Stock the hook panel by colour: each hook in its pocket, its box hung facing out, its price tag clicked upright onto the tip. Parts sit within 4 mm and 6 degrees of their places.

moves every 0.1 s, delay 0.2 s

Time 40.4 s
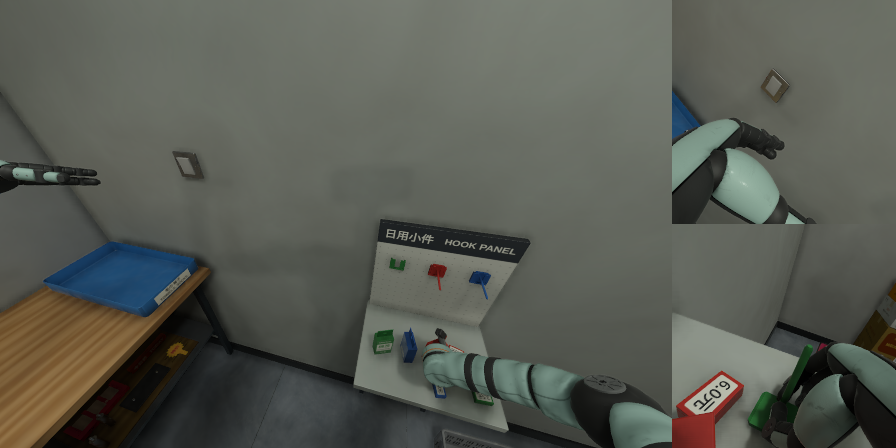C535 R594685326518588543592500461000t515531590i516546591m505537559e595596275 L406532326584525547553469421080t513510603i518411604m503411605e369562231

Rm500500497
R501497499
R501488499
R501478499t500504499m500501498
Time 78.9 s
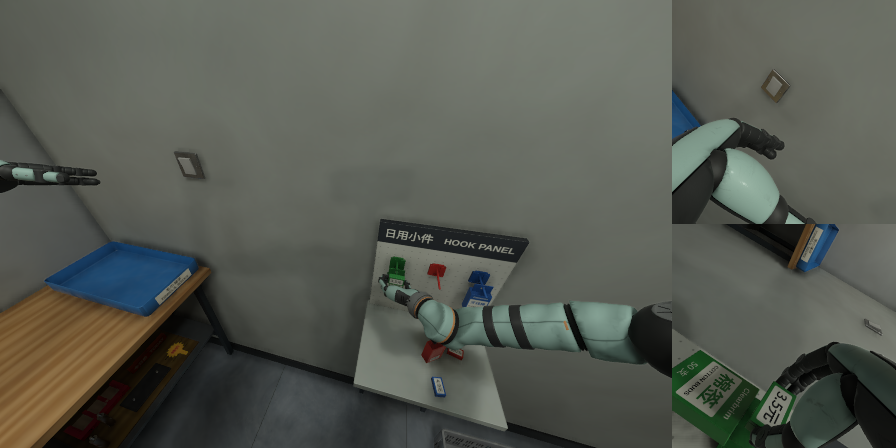C535 R544628362523532592403501524038t514514604i518564605m503564605e603565284 L406532326584525547553470421080t513510603i518411604m503411605e369562232

R501500497t500507499i500496499m500497499
R501500498t500499500i501500500m500501500
Rt500499500i501501500
Rt500499500i500502500m500502500
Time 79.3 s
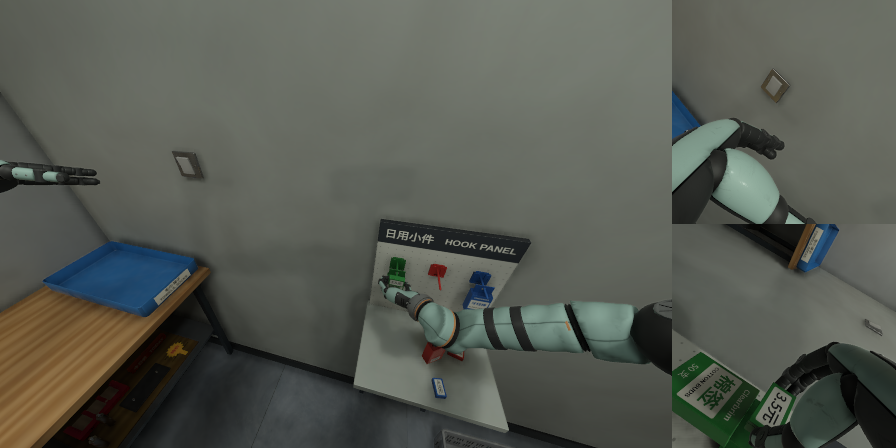C535 R544628359523532592403501524040t514512604i518565605m503565605e603564282 L406532326584526547553469421080t513510603i518411604m503411605e369562231

Rt500499500i500502500m500502500
Rt500494500i500506500m500506500
hold
Rt499497500m500503500
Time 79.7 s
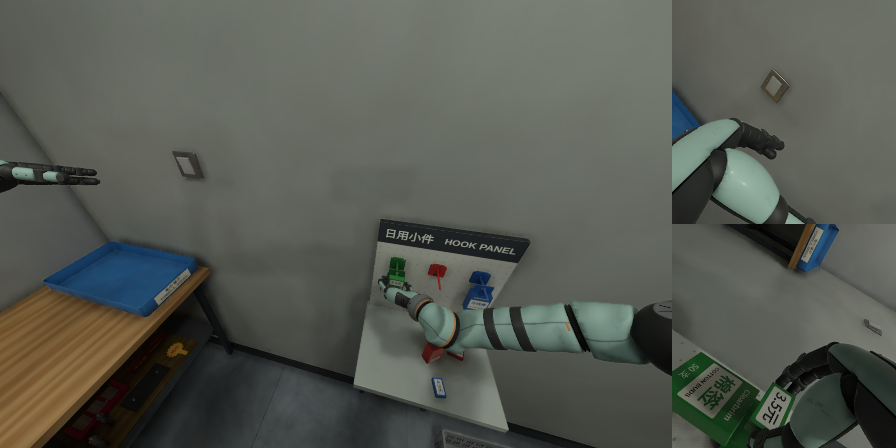C535 R544628360524532592403501524044t514511605i518567605m503567605e603564283 L406532326584525547553470421080t513510603i518411604m503411605e369562231

Rt499500500i499500500
R501498498501500500500
R500499496506500499500
R499500493511500498500t500501500
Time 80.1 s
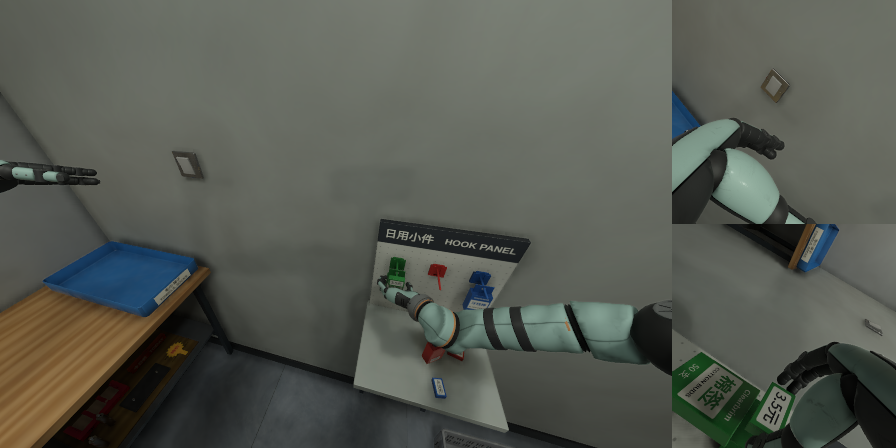C535 R544628360524532592403501524052t513507605i518572605m503571605e603564283 L406532326584525547553469421080t513510603i518411604m503411605e369562231

R499502490515501497500
R498502489518501496500
R498502490516500496500
R499501493512500497500t500503500i500497500m500497500e496515497
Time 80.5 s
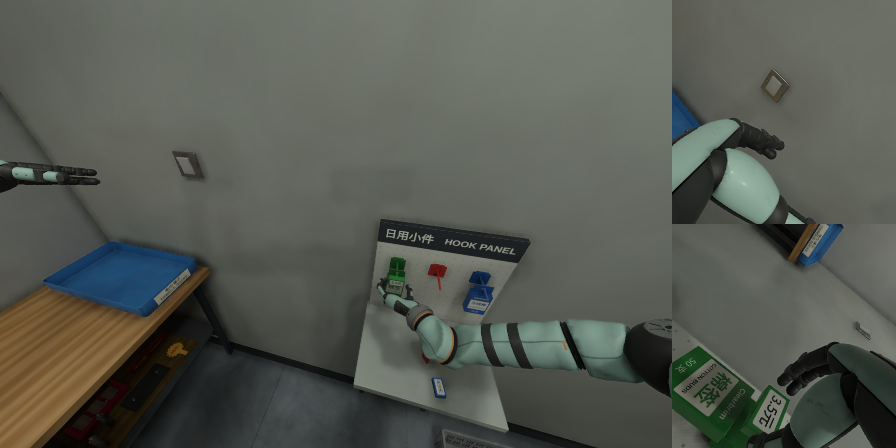C535 R543628357525510596403501525051t513508605i517571605m503571605e603574280 L406532326584525547553469421080t513510603i518411604m503411605e369562231

R500500496507500499500t500508500i500491500m500492500
Rt500512500i500487500m500488500
Rt500511500i500488500m500488500
Rt500502500i500499500m500499500
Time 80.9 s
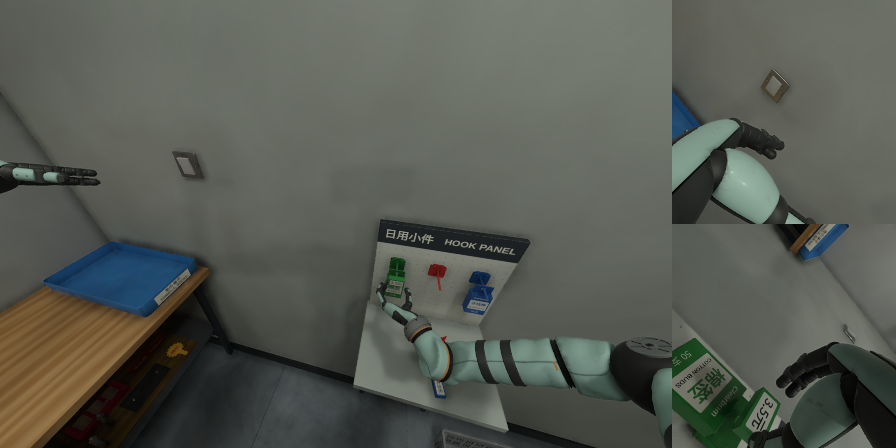C535 R542629355525499597403500525042t513512605i517566605m503567605e602579279 L406532326584525547553469421080t513510603i518411604m503411605e369562231

Rt500507498i500496499m500498499
Rt500503500i500498500m500498500
Rt500503500i500497500m500497500
Rt500507499i500495500m500496500
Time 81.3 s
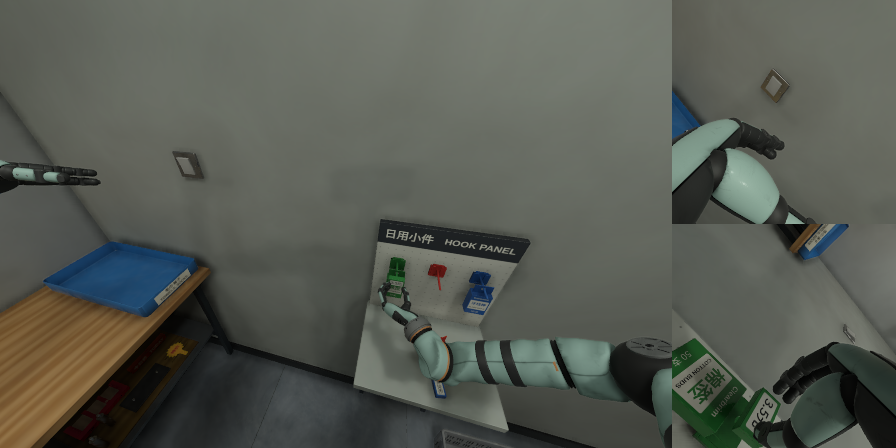C535 R543629355525499597403500525025t513521604i517558605m503559605e602579279 L406532326584525547553470421080t513510603i518411604m503411605e369562231

Rt499500500i500501500m501500500
Rt500506498i500497499m500498499
R502498503t500498501i500502501m500500501
R503498506
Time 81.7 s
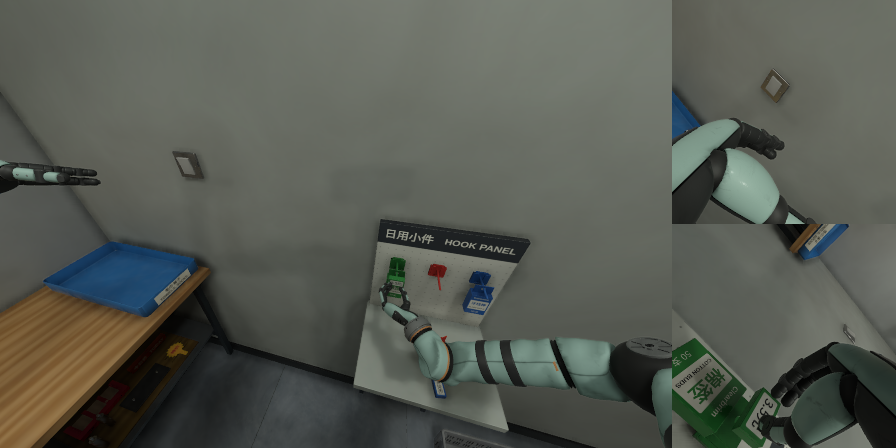C535 R543629355525499597403500525019t513524604i517556605m504557605e602579279 L406532326584525547553469421080t513510603i518411604m503411605e369562231

R503499506m500500501
R503499505
R502499503t500499500
hold
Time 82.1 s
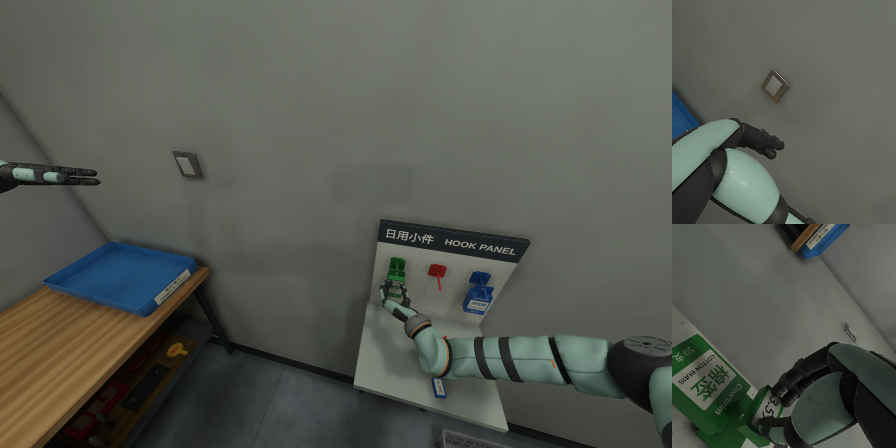C535 R543629357525499597403500525021t513523605i517556606m503556606e602578280 L406532326584525547553470421080t513510603i518411604m503411605e369562231

R503499503i501500500
Rm500501500
Ri501501499
R503499506m500501499
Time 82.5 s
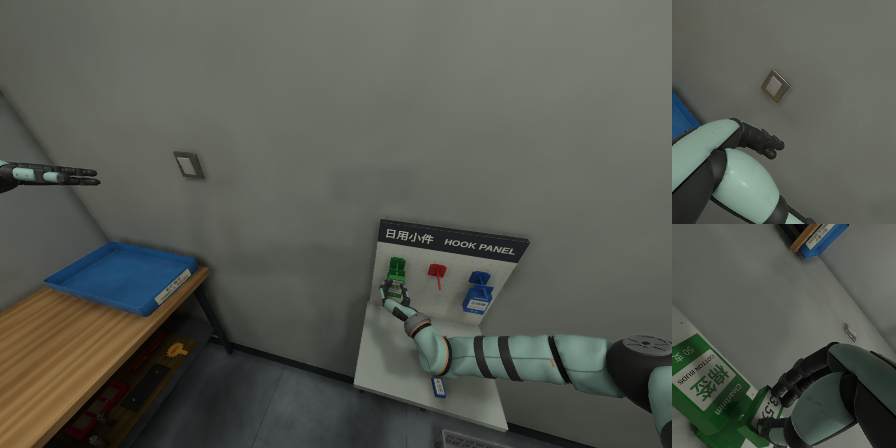C535 R543628358525499597403500525021t513522604i518556606m503556605e602578280 L406532326584525547553470421080t513510603i518411604m503411605e369562232

R504499509
R505499511i500501500
R506500513t501501500i500502501
Rt501507498i499499500m500500501
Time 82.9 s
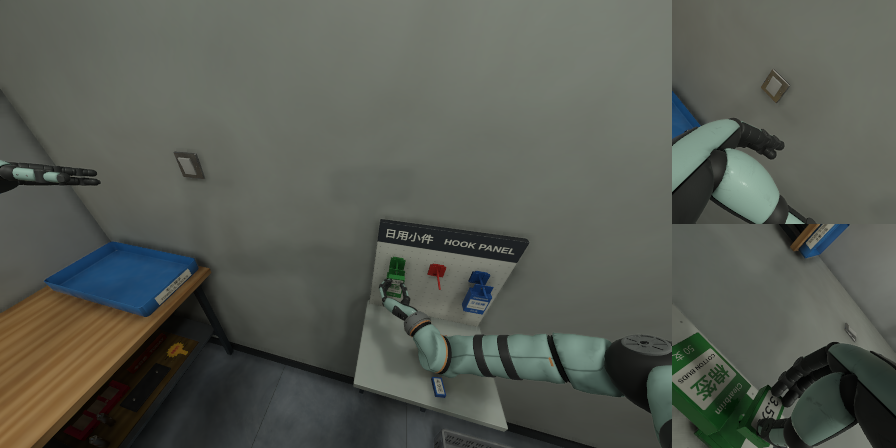C535 R543628359525499597403500525022t512522604i518556604m503556604e601579282 L406532326584525547553470421080t513510603i518411604m503411605e369562233

Rt501513497i499495499m500498500
Rt502517495i499492498m500496499
hold
R506499511t502510497i500493499
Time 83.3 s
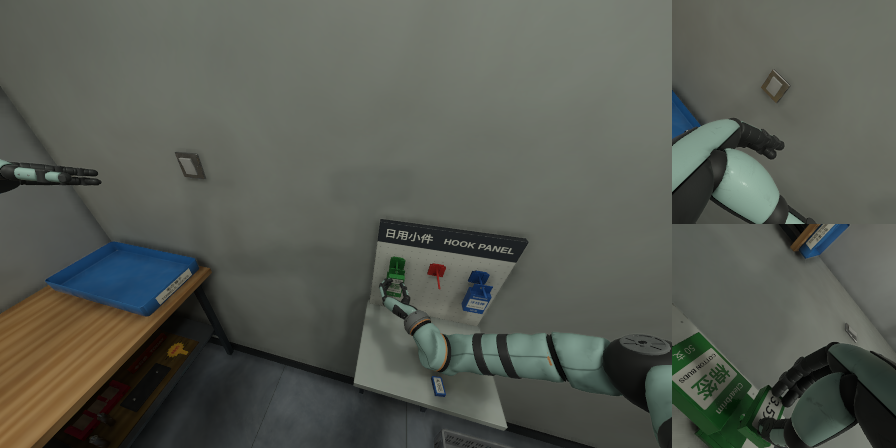C535 R544628360525499597403500525019t512524604i518556604m503556604e601579282 L406532326584525547553470421080t513510603i518411604m503411605e370562234

R506499504t499488503i500503502m500504502
R505500498m500506503
R505500498i500506503
Ri501505502
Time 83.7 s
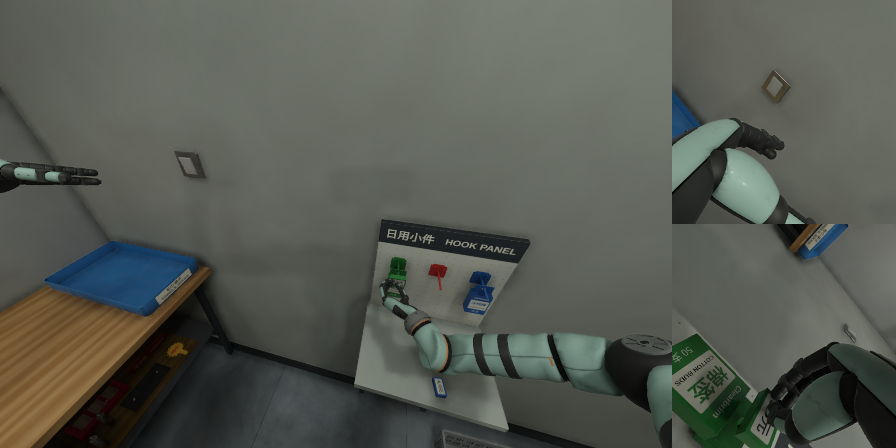C535 R544629358525499597403500525013t513529603i517554604m503555604e602579280 L407532326584525547553470421080t513510603i518411604m503411605e370562232

Rt500497501
Ri501503501
Rm500499500
hold
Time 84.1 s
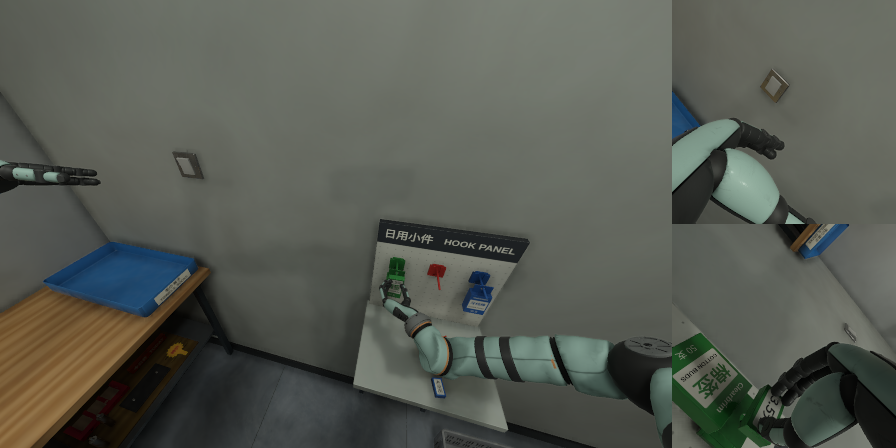C535 R543629358525499597403500525022t513522604i518557606m503558606e602579280 L406532326584525547553470421080t513510603i518411604m503411605e369562232

hold
R502499500i500501500
R501499500500500500500
hold
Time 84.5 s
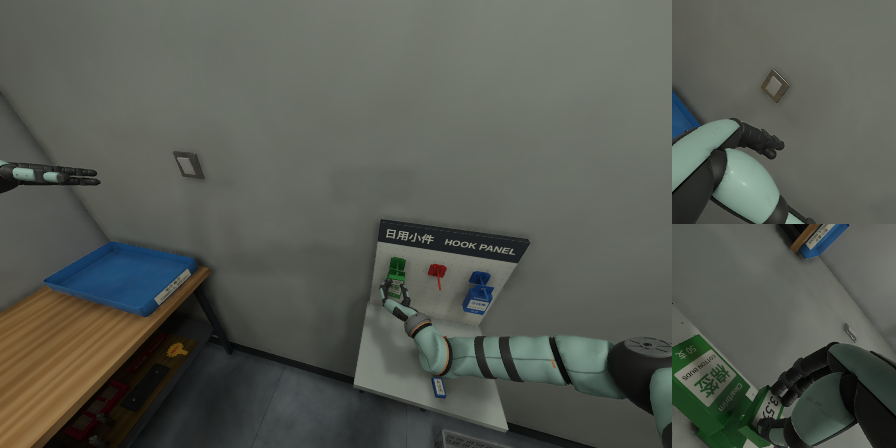C535 R543628358525499597403500525023t513522604i518558606m503557606e602579280 L406532326584525547553470421080t513510603i518411604m503411605e369562231

Ri499500500
R501499500
Ri499500499m500501500
R500499492500501501500t500493500i500506499m500506500
R499500482500503503500t501486500i500514499m500512500
R502503478500510509500t500483500i500516500m500515500
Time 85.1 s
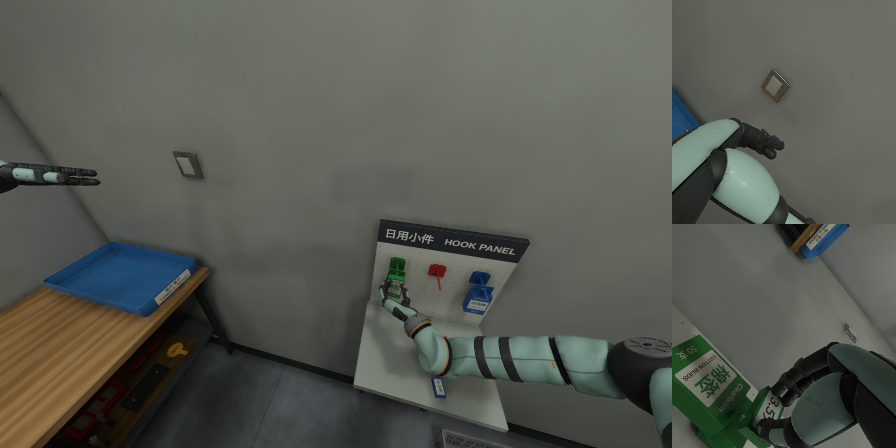C535 R543629358525499597403500525023t512522605i517558606m503557606e602579280 L406532326584525547553470421080t513510603i518411604m503411605e369562231

R508506480500518517500t500482500i500517500m500517500
R512507484500523520500t500486500i500513500m500515500e494540480
R513508489500525521500e488539481
R513508492500525522500e485538480 L500499499
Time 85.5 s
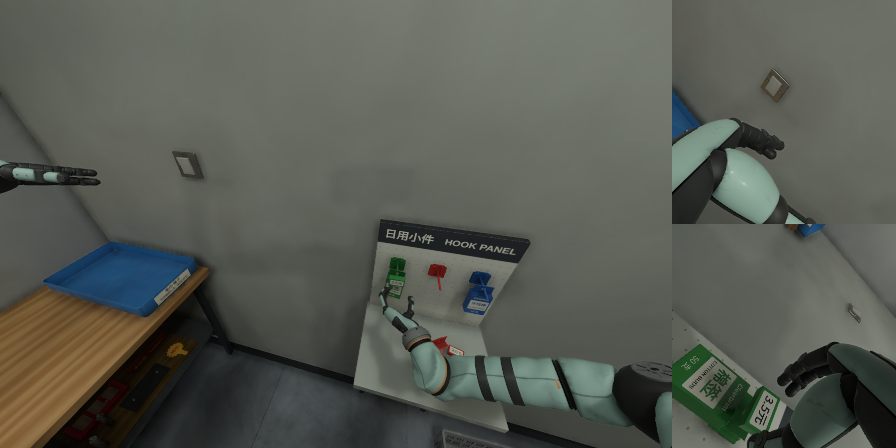C535 R546631349543506590412483544059t513504605i517576605m503574606e603592271 L406532326584525547553470421080t513510603i518411604m503411605e369562231

R515508493500524522500e483536480
R515508494500524521500e480533481
R515507494499525521500e477529483
R516507495499525522500
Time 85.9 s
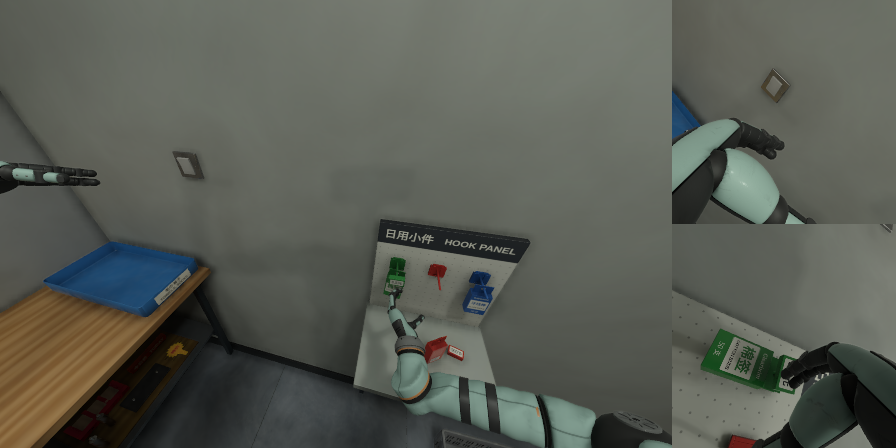C535 R552636345568526568444459572072t513497605i517582605m503582606e595608263 L406532326584525547553469421080t513510603i518411604m503411605e369562231

R516507496500525522500
R516507496500525521500
R516507496500524521500
R516507497500524521500e473511496
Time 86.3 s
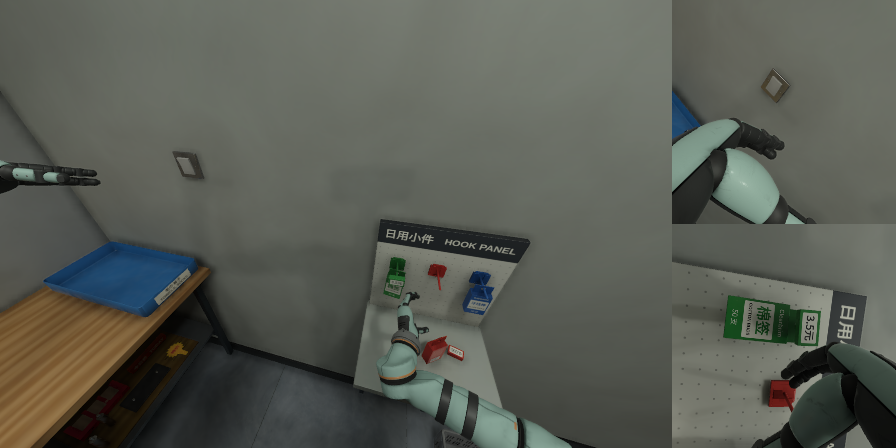C535 R559640343576548543484450585072t513497605i517582605m503582606e587616258 L406532326584525547553470421080t513510603i518411604m503411605e369562231

R516507497500525521500
R516507498500525522500
R516508498499524522500
R516507498499524521500
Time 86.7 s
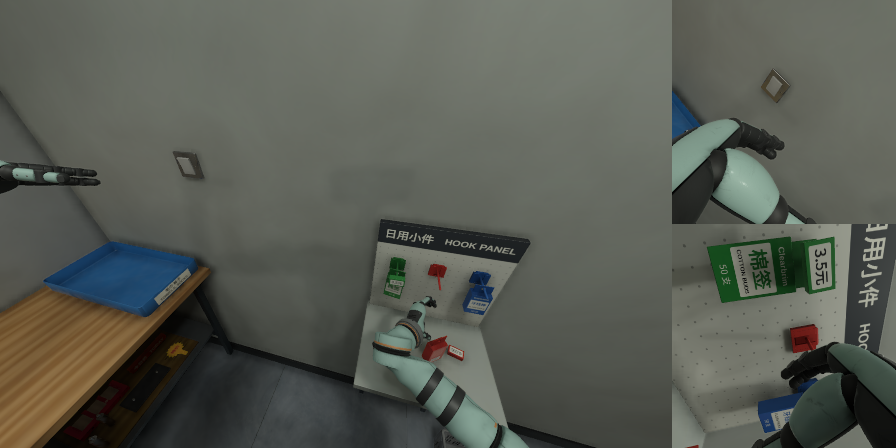C535 R566644340567572515532453582072t513497605i517582605m503582606e575622255 L406532326584525547553470421080t513510603i518411604m503411605e369562231

R516507497500524521500
R515508497500524521500e487494512
R513509497499524521500e498490516
R511508498500521519500e502490515
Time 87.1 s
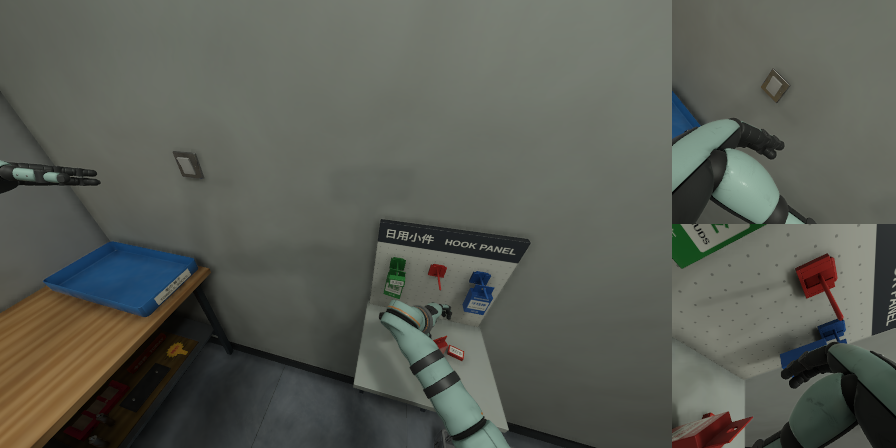C535 R572650338536593491577475559072t513497605i517582605m503582606e563621258 L406532326584525547553470421080t513510603i518411604m503411605e369562231

R508506499500517515500e503491512
R504504499500511509500e503494508
R502500499500504504500
R501498499
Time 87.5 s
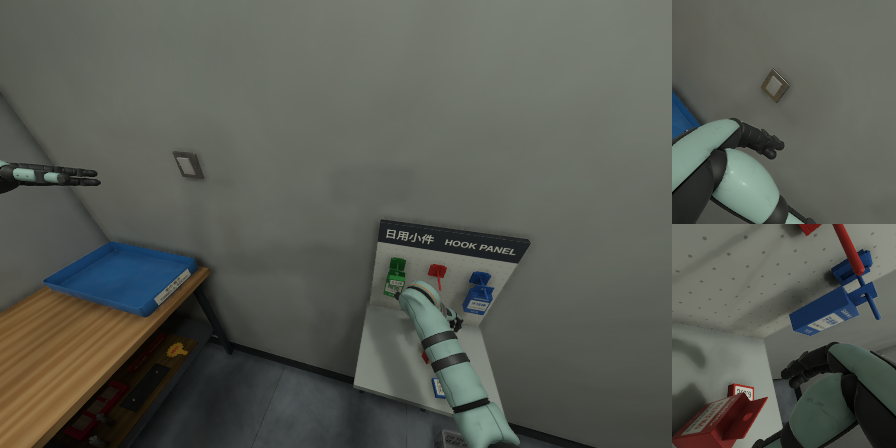C535 R575654337507598484594498534072t513497605i517582605m503582606e564618263 L406532326584526547553470421080t513510603i518411604m503411605e369562231

hold
hold
hold
hold
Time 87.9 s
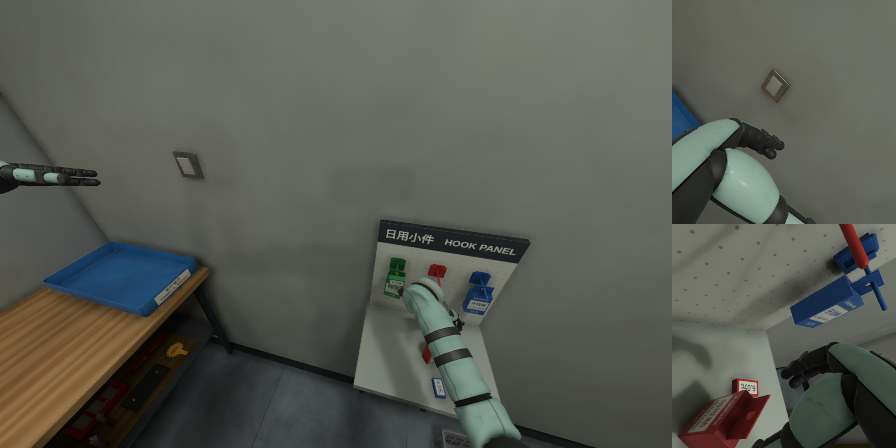C535 R575654337505599484595500532072t513497605i517582605m503582606e564618263 L406532326584525547553470421080t513510603i518411604m503411605e369562231

R502499500
hold
hold
R501508499
R500518498
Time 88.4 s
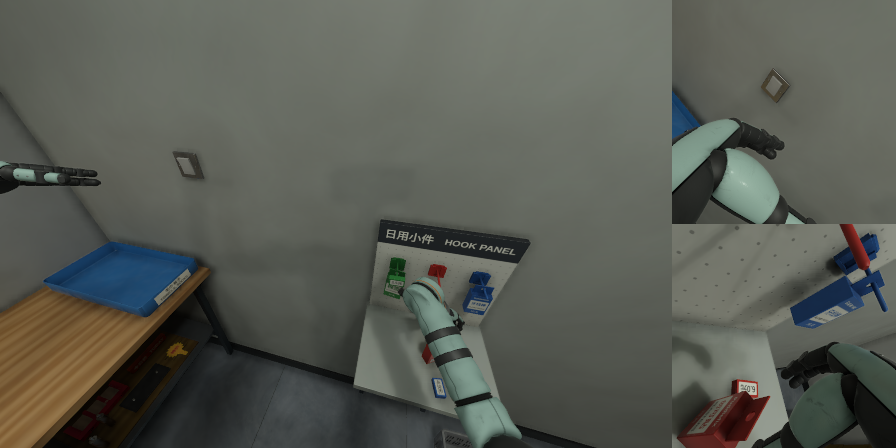C535 R576654338505599484595500532072t513497605i517582605m503582606e565618264 L406532326584525547553470421080t513510603i518411604m503411605e369562231

R500523498
R501523498t500502500i500497500m500498500
R501518498t500504500i500495500m500496500
R501513498i500495500
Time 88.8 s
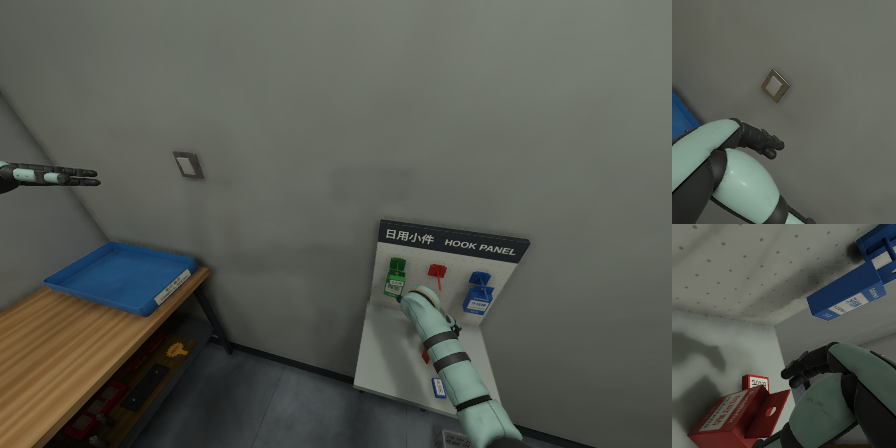C535 R576664337506598483595500532071t513497605i517581605m503582606e566618263 L406532326584525547553470421080t513510603i518411604m503411605e369562231

R501510499t500504500i500495500m500496500
R501508499t500504500m500496500
R501505499t500504500m500496500
Ri500497500m500499499
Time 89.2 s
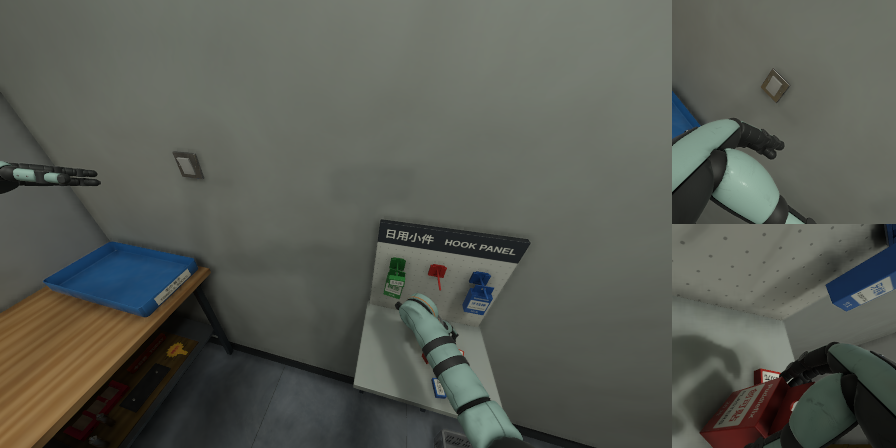C535 R576669337506598483595500532061t513502605i517575605m503577606e566618263 L406532326584525547553470421080t513510603i518411604m503411605e369562231

Rt500501500i500499500m500498500
R500498499500501500500t500502500i500498500m500499500
Rt499500500i500501500m500499500
hold
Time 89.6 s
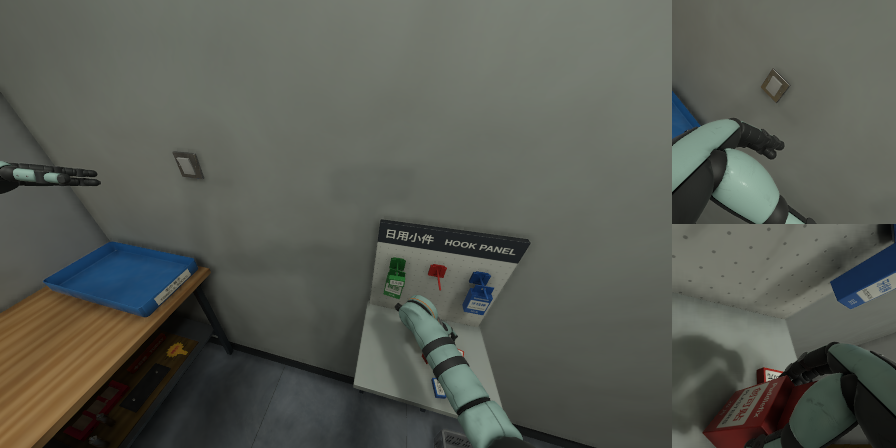C535 R576670337505598484595500532057t513504605i517573605m503575605e566618263 L406532326584525547553470421080t513510603i518411604m503411605e369562231

R501499499
hold
Rt500504500i500495500m500495500
hold
Ri500495500m500495500
Rt500499500i501500500m500499500
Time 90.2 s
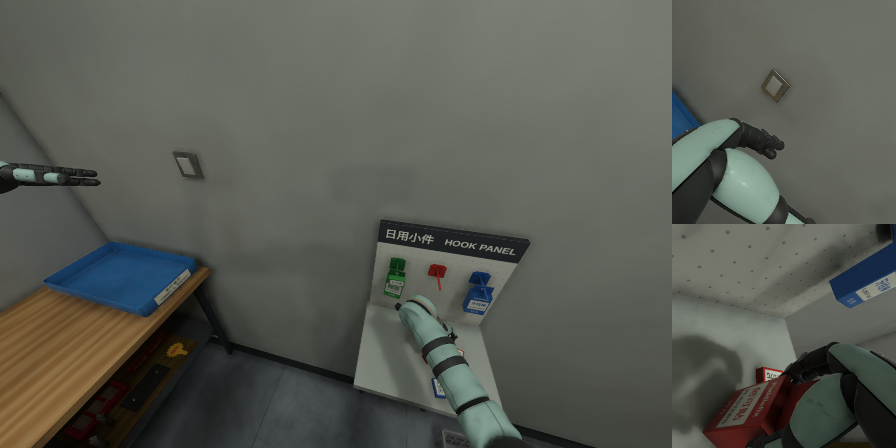C535 R576670337505598483595500531053t512506605i517572605m503572605e566618263 L406532326584525547553470421080t513510603i518411604m503411605e369562231

Rt500503500i500498500
hold
hold
Rm500499500
Ri500498500
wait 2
R501488499
R501476499500499500500
R500469499500493500500e505504495
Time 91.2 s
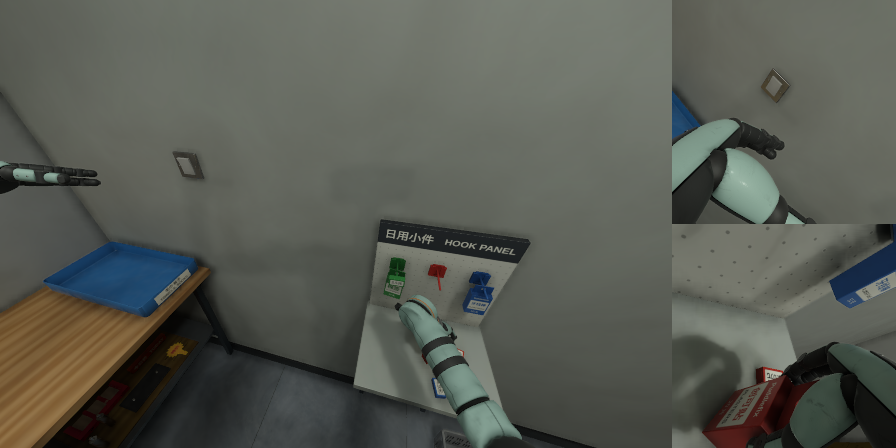C535 R576668337505598484595500531051t512506605i517570605m503570605e566618263 L406532326584525547553469421080t513510603i518411604m503411605e369562231

R498465499500487500500e510505493
R498468499500479500500
R498473500500472500500
R498479500500469500500
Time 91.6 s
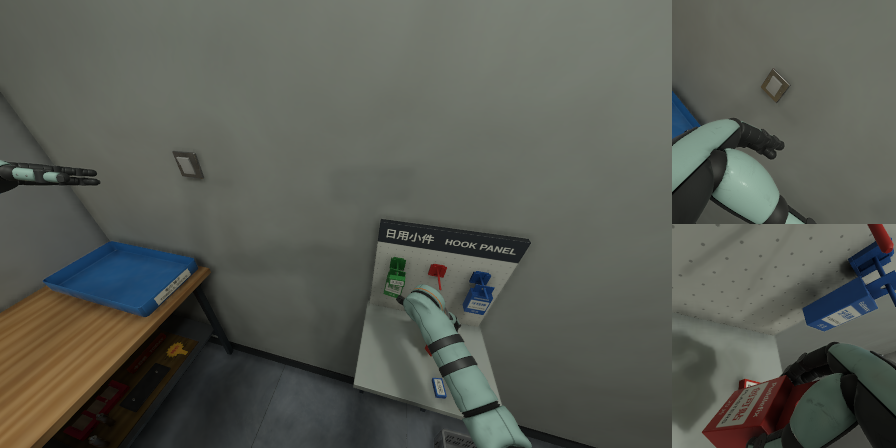C535 R575654337508599485587500550051t512506605i517570605m503570605e570620259 L406532326584525547553469421080t513510603i518411604m503411605e369562231

R498483500500468500500
R498486500500469500500e536493491
R498488500500469500500
R498489501500469501500
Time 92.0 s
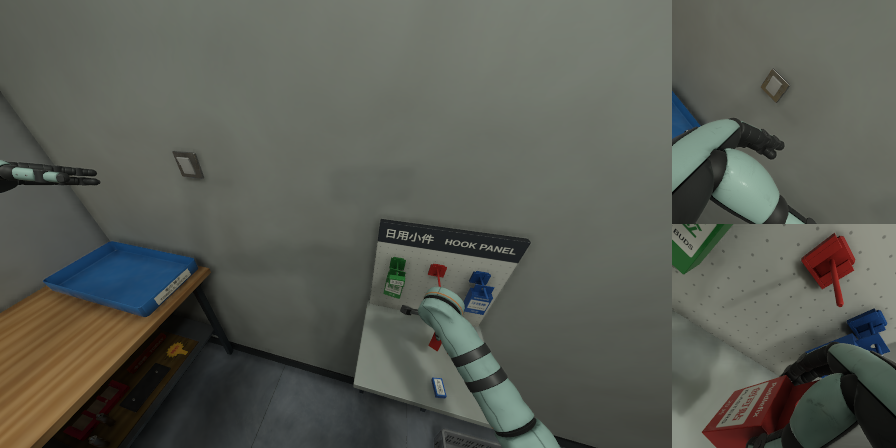C535 R574646337515598491554499584051t512506605i517570605m503570605e584619255 L406532326584525547553470421080t513510603i518411604m503411605e369562231

R498490501499469501500
R499490501500468501500
R500491502500468501500
R500491503500469501500
